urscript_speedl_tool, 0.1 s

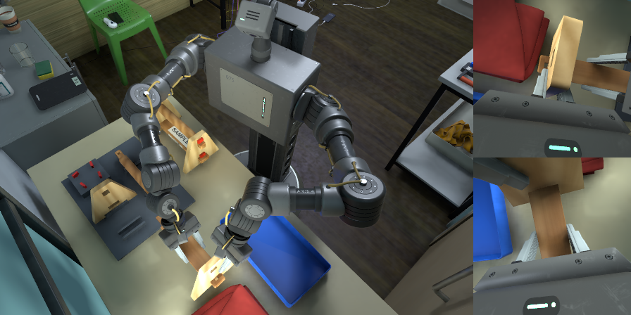R -135 1008 339, 33 87 -36, -74 0 -68, 55. L -52 969 287, -37 87 -34, -68 0 74, 18. Base. Camera 1880, 0 83 56, 100 0 0

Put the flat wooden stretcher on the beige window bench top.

speedl(in_tool([0.000, 0.000, 0.000, 0.00, 0.00, 0.00]), a=5) # right
rq_move(97) # right
speedl(in_tool([0.004, -0.008, 0.000, 0.00, 0.00, 0.00]), a=5) # left
rq_move(252) # left
set_base([0.000, 0.000, 0.00])
